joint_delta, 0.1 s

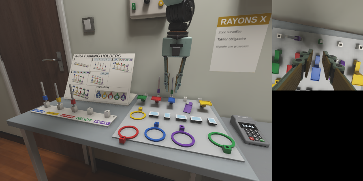R joints 29 41 96 8 38 -37, 786 -382 98, 12 2 -99, 4 -100 -2, 30. Torso joints 50. Camera 136 -400 284, 90 30 -31, 31 -95 -1

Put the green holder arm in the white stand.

R497504500498481504500
